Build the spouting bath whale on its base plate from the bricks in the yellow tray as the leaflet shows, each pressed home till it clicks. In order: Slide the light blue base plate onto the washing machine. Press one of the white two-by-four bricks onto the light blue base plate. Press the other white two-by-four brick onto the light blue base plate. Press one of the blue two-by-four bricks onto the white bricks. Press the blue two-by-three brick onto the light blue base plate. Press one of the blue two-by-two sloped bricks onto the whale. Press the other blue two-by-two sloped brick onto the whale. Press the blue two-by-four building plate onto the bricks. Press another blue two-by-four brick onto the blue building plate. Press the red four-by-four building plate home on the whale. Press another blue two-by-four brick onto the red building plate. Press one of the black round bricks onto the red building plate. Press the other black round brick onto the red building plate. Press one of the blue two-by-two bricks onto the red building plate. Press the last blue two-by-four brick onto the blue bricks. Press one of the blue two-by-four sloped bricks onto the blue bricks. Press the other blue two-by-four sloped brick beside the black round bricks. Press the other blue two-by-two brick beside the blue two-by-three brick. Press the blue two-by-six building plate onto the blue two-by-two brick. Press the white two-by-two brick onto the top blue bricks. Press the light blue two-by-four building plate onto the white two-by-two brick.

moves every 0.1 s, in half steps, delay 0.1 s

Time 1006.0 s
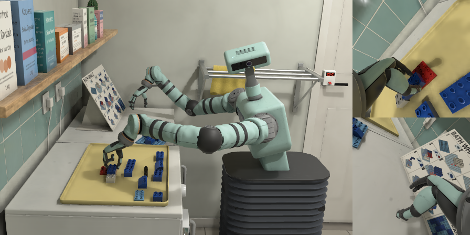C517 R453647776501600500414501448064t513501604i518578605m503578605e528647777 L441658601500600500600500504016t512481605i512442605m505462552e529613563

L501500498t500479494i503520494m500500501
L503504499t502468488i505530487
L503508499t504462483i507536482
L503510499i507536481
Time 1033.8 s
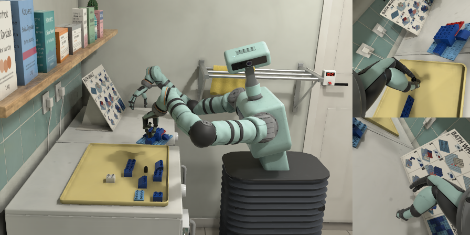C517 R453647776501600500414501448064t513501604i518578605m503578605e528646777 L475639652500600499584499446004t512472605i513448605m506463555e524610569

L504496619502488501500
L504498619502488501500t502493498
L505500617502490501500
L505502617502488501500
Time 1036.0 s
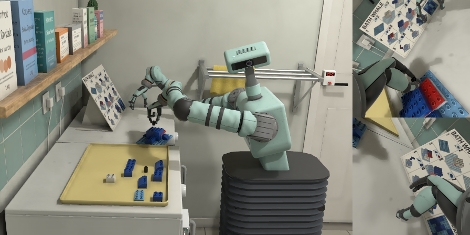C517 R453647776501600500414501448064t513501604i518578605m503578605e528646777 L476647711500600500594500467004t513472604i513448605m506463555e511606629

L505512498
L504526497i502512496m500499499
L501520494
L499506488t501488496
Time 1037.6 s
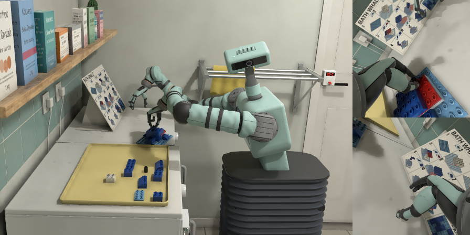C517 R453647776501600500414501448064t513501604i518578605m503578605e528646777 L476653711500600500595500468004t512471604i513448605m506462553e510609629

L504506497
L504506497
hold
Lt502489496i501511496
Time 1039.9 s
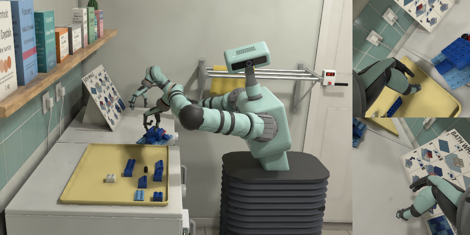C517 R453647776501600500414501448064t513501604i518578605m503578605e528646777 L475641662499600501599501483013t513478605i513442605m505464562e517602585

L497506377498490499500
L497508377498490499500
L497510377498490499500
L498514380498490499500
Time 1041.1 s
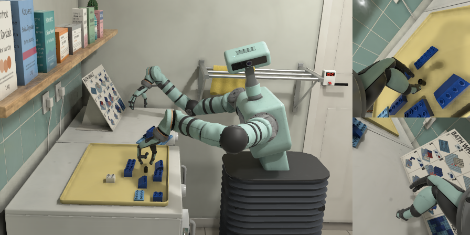C517 R453647776501600500414501448064t513501604i518578605m503578605e528646777 L473654606500600500600500500013t513478605i513442605m505463562e548607550

L502498501
L501508503
L501520503501498503500
L501522503
L502520501500500500500
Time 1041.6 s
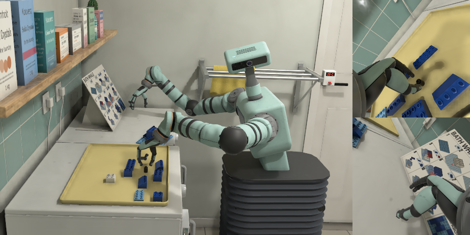C517 R453647776501600500414501448064t513501604i518578605m503578605e528646777 L473656606500600500600500501013t513478605i513442605m505463562e547608550

L502512501
L503504499t500497500i500503500
Lt500495500i500505500
Lt500495500i500505500
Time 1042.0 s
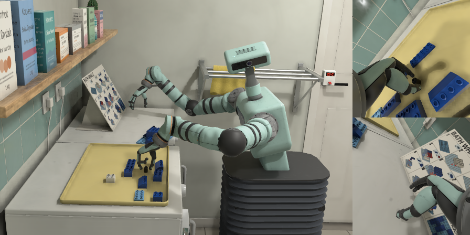C517 R453647776501600500414501448064t513501604i518578605m503578605e528646777 L473660606500600500600500501012t513478605i513443605m505463562e546610550

Lt500495500i500505500
Lt500497499i500503499
Lt500493498i501507498m500500498
Lm500500497
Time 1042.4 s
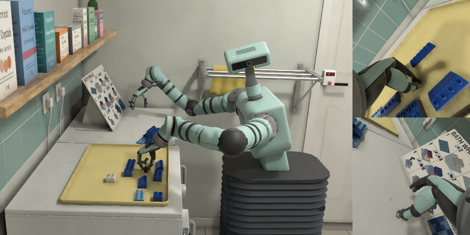C517 R453647776501600500414501448064t513501604i518578605m503578605e528646777 L473660606500600500600500501006t513473605i513448606m505463563e547610550

Lt500493498
Lm500500497
hold
L502494501i501506498m500500497
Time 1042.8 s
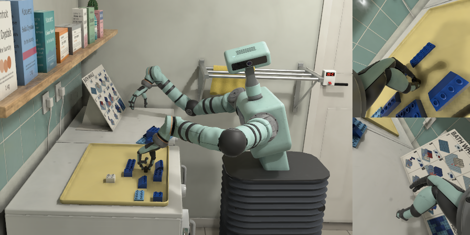C517 R453647776501600500414501448064t513501604i518578605m503578605e528646777 L473660606500600500600500501004t513472604i513448605m505463559e547610550

L502472501
L502450505
L506434532500504500500m500500498
L513428563500510500500
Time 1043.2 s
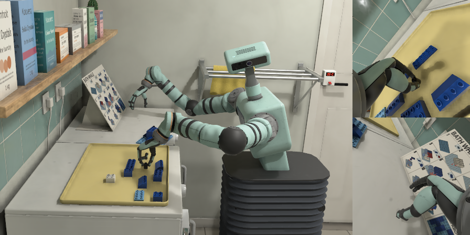C517 R453647776501600500414501448064t513501604i518578605m503578605e528646777 L473654607500600500600500501004t513472604i514448605m505463557e547608550

L516442591500512500500
L516460609500512500500
L517472616500512500500
L519480617500510500500e431484573
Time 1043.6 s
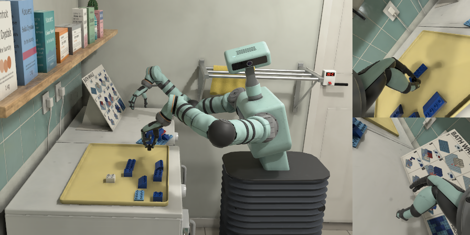C517 R453647776501600500414501448064t513501604i518578605m503578605e528646777 L476643625500600500600500493004t513472604i514448605m505463555e536604558

L521486618500510500500
L521488618502510501500t502494498m500500499
L522490616502510501500
L520492616502512501500
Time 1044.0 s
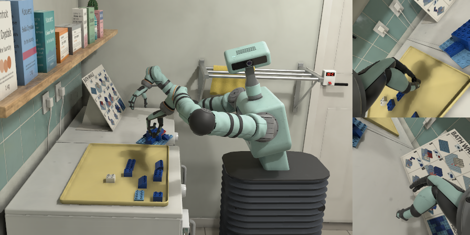C517 R453647776501600500414501448064t513501604i518578605m503578605e528646777 L479640652500600499599500485004t513472604i514448605m505463555e522600576

L519496617502512501500
L519498617502510501500
L520502616502510501500
L521506614502512501500
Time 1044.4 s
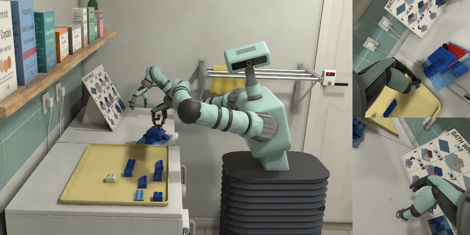C517 R453647776501600500414501448064t513501604i518578605m503578605e528646777 L483639678500600499597500477004t514472604i514448605m505463554e513598598

L520510611502512501500
L517516599502512501500
L511524566502510501500
L506528532504506502500
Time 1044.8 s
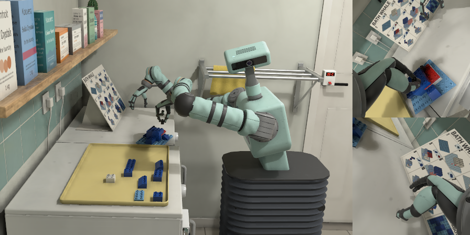C517 R453647776501600500414501448064t513501604i518578605m503578605e528646777 L487642703500600499595500469004t514472604i514448605m505463554e511599621

L503518508504504500500
L503504499
hold
hold
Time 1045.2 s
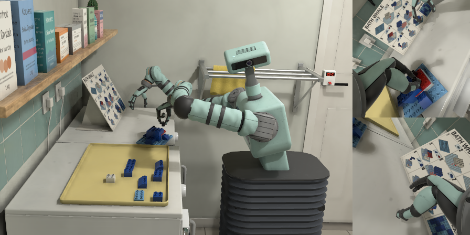C517 R453647776501600500414501448064t513501604i518578605m503578605e528646777 L488646708500600500594500466004t514472604i514448605m505463554e510602624

L502498496500498500500t500493498i500508498
L503500495t501490497i501510497m500499499
L503514495i501511497
L503528495t501489497
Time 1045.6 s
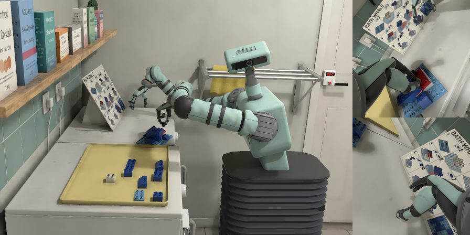C517 R453647776501600500414501448064t513501604i518578605m503578605e528646777 L488647708500600500594500466004t514472604i513449605m505463554e510602624

L502522492m500500499
L500508491
L502502492
L503502495
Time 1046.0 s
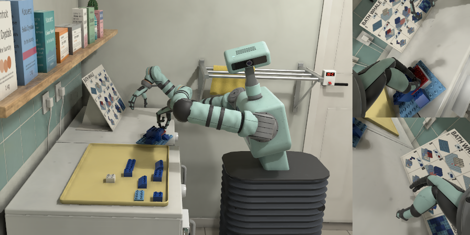C517 R453647776501600500414501448064t513501604i518578605m503578605e528646777 L487652706500600500594500467004t514472604i513449605m505462553e510605623

L504500497
L504500497
hold
L498498499
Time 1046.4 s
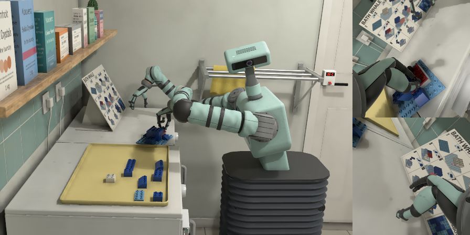C517 R453647776501600500414501448064t513501604i518578605m503578605e528646777 L488652706500600500594500467004t514472604i513449605m505462553e510606623

L497500501
L498500499
L501500498
L504500497
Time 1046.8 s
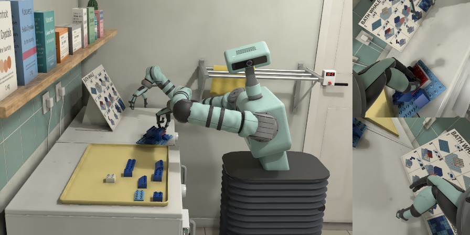C517 R453647776501600500414501448064t513501604i518578605m503578605e528646777 L487653706500600500594500467004t514472604i513449605m505462553e510606623

L505504498
L504506497
L504506497t500490497i502511496
L504506497
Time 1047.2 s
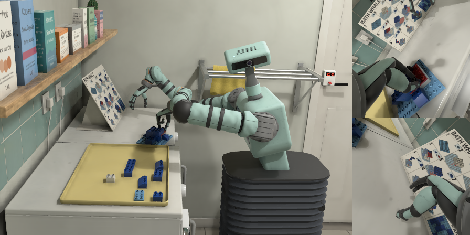C517 R453647776501600500414501448064t513501604i518578605m503578605e528646777 L487653706500600500594500467004t514472604i513449605m505462553e510607623

hold
hold
L503500499t500493498i501508498
L503496499t500498499i500503499
Lt500501500i500499500
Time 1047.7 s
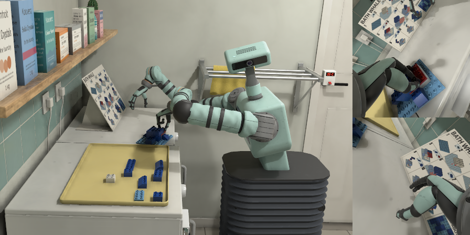C517 R453647776501600500414501448064t513501604i518578605m503578605e528646777 L487654706500600500594500467004t514472604i513449605m505462553e510607623

L504494497t500501500i500499500
L504472497t500501500i500498500
L500448491500498500500t501500500i500501500
L490446454500492500500t500503500i500497500m500500501
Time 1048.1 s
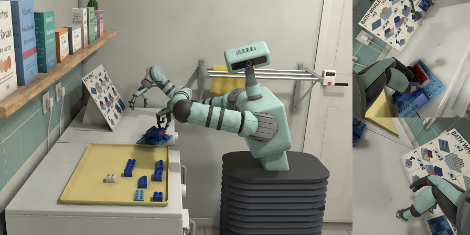C517 R453647776501600500414501448064t513501604i518578605m503578605e528646777 L487651706500600500594500466007t513474604i513447605m505462553e510605623

L476454414500486500500t500510500i500491500m500501504
L470470388500486500500t499511500i500490500
L468482378500488500500i500492500m500501506e508506401
L468490378498488499500m500500505e514512402
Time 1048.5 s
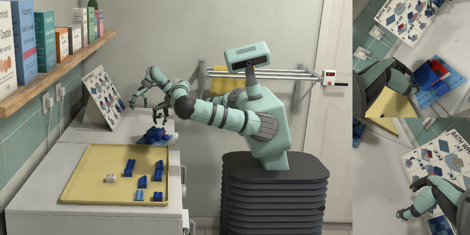C517 R453647776501600500414501448064t513501604i518578605m503578605e528646777 L483642690500600501597501474017t513481604i513440605m505463556e511599609

L466494377498488499500m500500505e522512404
L468494378498488499500t500501500e529514407
L468498378498488499500m500500502
L466500377498488499500
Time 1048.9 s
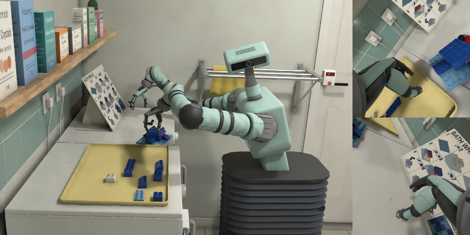C517 R453647776501600500414501448064t513501604i518578605m503578605e528646777 L475641664500600501599500483022t513485604i513436605m505464561e516601586

L466504377500488500500
L466504377499488502500
L468506378497488501500
L467510380498488499500
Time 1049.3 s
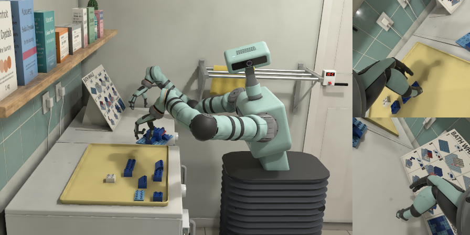C517 R453647776501600500414501448064t513501604i518578605m503578605e528646777 L468642640500600501600500491023t513485604i513436605m505464562e526605568

L468514383500488500500
L469522385499488502500
L473530394499488502500
L481538427500488500500
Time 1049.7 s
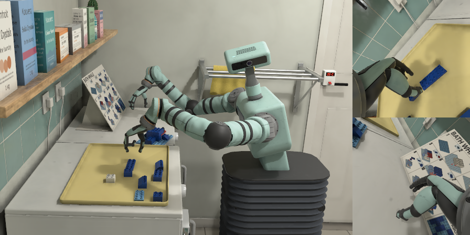C517 R453647776501600500414501448064t513501604i518578605m503578605e528646777 L460646610500600500600500501023t513485604i513436605m505464562e536608557

L492540462498492499500
L498524486
L501506498
hold
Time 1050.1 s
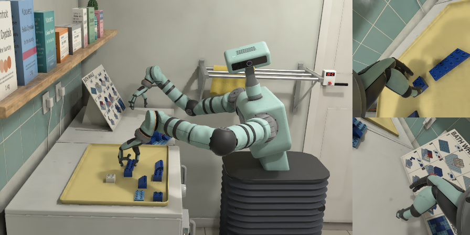C517 R453647776501600500414501448064t513501604i518578605m503578605e528646777 L457654599500600500600500506023t513485604i513436605m505464562e539611554

hold
hold
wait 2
L503496504
hold
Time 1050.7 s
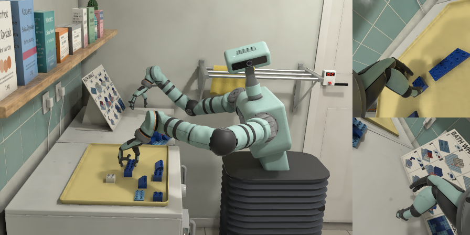C517 R453647776501600500414501448064t513501604i518578605m503578605e528646777 L457654600500600500600500507023t513485604i513436605m505464562e539611555

hold
hold
L502508501502498501500
L502520501
L503524499
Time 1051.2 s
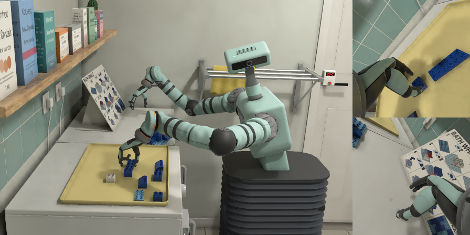C517 R453647776501600500414501448064t513501604i518578605m503578605e528646777 L457655600500600500600500507023t513485604i513436605m505464562e539612555

L503520499
L500512500
Lt500497500i500503500
L503500499t500495500i500508500
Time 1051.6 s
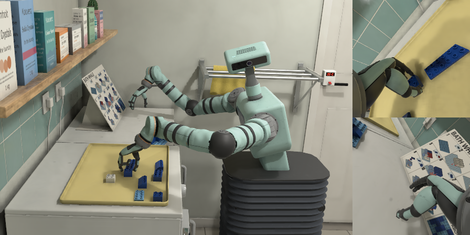C517 R453647776501600500414501448064t513501604i518578605m503578605e528646777 L456660600500600500600500507023t513485604i513436605m505464562e539614555

Li500505500
Lt500496500i500505500
Lt500498500i500503499
Lt500492499i501509498m500500498
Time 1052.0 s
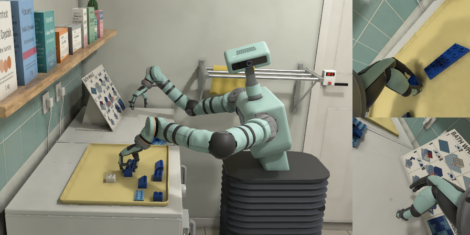C517 R453647776501600500414501448064t513501604i518578605m503578605e528646777 L456660600500600500600500507018t513482604i513440606m505464562e539614555

Lt501486497i502514496m500500497
Lt501485496i502514496
Lt501484496i502515496m500500497
Lt501485496m500500497
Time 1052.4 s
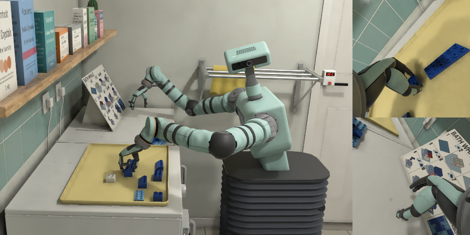C517 R453647776501600500414501448064t513501604i518578605m503578605e528646777 L456660600500600500600500507016t513481604i513442605m505463560e539614555

hold
Lm500500497
L503492499
L503472499
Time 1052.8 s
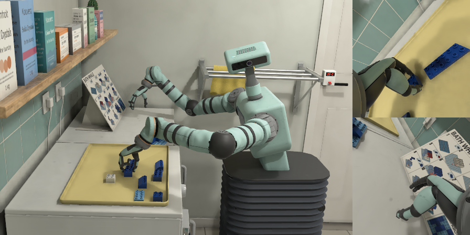C517 R453647776501600500414501448064t513501604i518578605m503578605e528646777 L456660600500600500600500507015t513480604i513442605m505463557e539614555

L504448506m500500498
L511432535500506500500
L519430568500512500500
L523444595500512500500m500499499
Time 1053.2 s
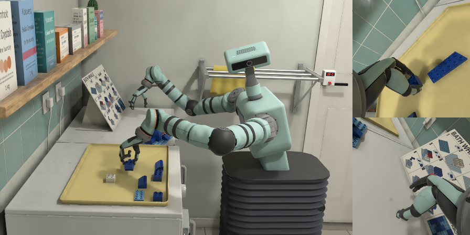C517 R453647776501600500414501448064t513501604i518578605m503578605e528646777 L457651603500600500600500505015t513480604i513442605m505463554e538610555

L528462613500512500500e455480544
L530474618500512500500
L531480619500512500500
L532484617502510501500
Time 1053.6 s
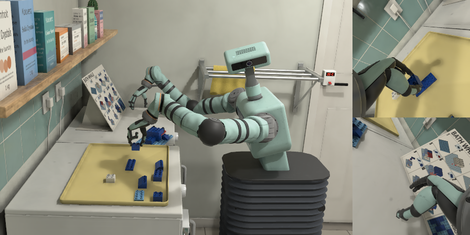C517 R453647776501600500414501448064t513501604i518578605m503578605e528647777 L463642627500600500600500496016t513480604i513442605m505462553e529605564

L532488617502510501500
L531490619500512500500
L531492619500512500500
L532492617502510501500
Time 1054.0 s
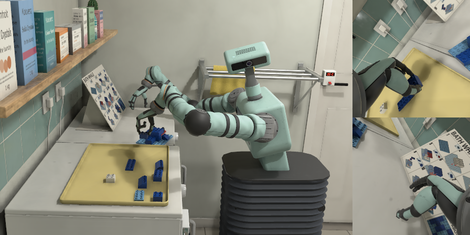C517 R453647776501600500414501448064t513501604i518578605m503578605e528646777 L469640653499600500599500488016t513480604i513442605m505462553e519602580

L530496617502510501500
L532498617503512499500
L532500617501512498500
L530502617502510501500
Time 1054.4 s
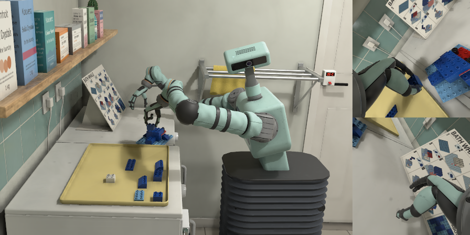C517 R453647776501600500414501448064t513501604i518578605m503578605e528647777 L476639680500600500598500480016t513480604i513442605m505462553e512600601

L531504615501512503500
L530510609502512501500
L528516599502512501500
L519524568504510502500
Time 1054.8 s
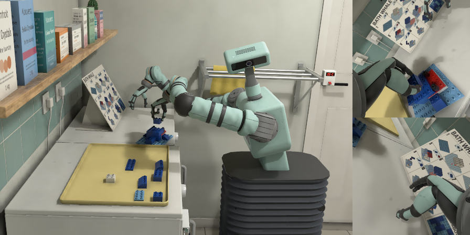C517 R453647776501600500414501448064t513501604i518578605m503578605e528646777 L482641706500600499596500472016t513480604i513442605m505462553e511600625

L510528534504508502500
L503516511
hold
L504498497
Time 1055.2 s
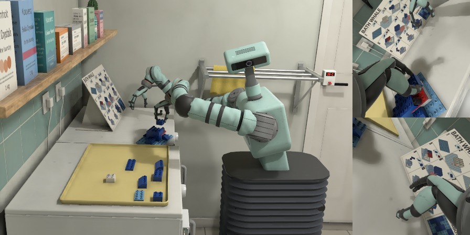C517 R453647776501600500414501448064t513501604i518578605m503578605e528647777 L484646717500600500594500466016t513480604i513442605m505462553e512604633

hold
hold
L502496496500498500500
L502500496
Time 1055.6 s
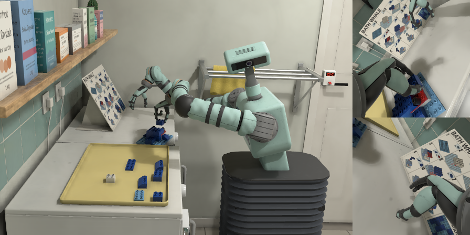C517 R453647776501600500414501448064t513501604i518578605m503578605e528646777 L485647717499600500594501466016t513480604i513442605m505462553e512604633

L504514497500498500500
L505528496
L499520488
L497504480
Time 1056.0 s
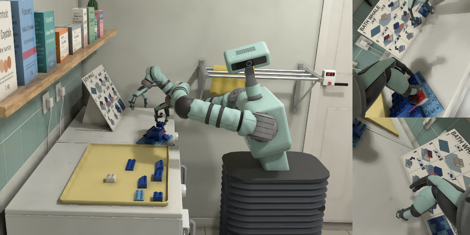C517 R453647776501600500414501448064t513501604i518578605m503578605e528647777 L485650717500600500595500468016t513480604i513442605m505462553e511606633

L495498479
L497498485
L500502491
L503502495
